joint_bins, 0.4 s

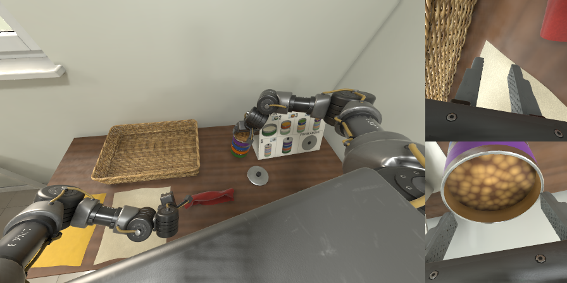R joints 66 50 -86 101 -64 -39 -35, 560 -355 196, 41 -9 -91, 22 98 0, 100. L joints 52 19 -128 115 20 -92 17, 367 99 95, 62 2 -79, -79 -1 -62, 30. Torso joints 928. Base. Camera 120 -23 815, 56 -19 -81, -32 -95 0

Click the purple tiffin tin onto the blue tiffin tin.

126 128 128 126 131 127 125 233 128 128 128 128 128 128 128 71 128 128 128 128
